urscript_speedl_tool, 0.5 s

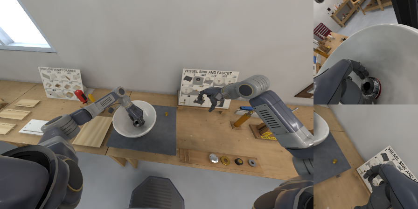R 267 436 376, 0 100 0, -36 0 93, 70, tips 15 4 125, 23 89 126, 6 89 125, -10 40 66, -21 39 60. L -139 633 382, 0 100 0, -85 0 52, 54, tips 15 -12 124, 24 -81 125, 6 -81 126, -10 -40 66, -21 -39 60. Base. Camera 1539, 0 76 65, 100 0 0

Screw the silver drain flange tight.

speedl(in_tool([0.000, 0.000, 0.000, 0.00, 0.00, 0.00]), a=5) # right
rq_move(70) # right
set_thumb([0.000, 0.000, 0.000]) # right
set_index([0.000, 0.000, 0.000]) # right
set_middle([0.000, 0.000, 0.000]) # right
set_ring([0.000, 0.000, 0.000]) # right
set_little([0.000, 0.000, 0.000]) # right
speedl(in_tool([0.000, 0.000, 0.001, -0.01, -0.01, 0.03]), a=5) # left
rq_move(146) # left
set_thumb([0.000, -0.013, 0.000]) # left
set_index([-0.001, 0.015, 0.000]) # left
set_middle([0.000, 0.015, -0.001]) # left
set_ring([0.000, 0.000, 0.000]) # left
set_little([0.000, 0.000, 0.000]) # left
set_base([0.000, 0.000, 0.000])
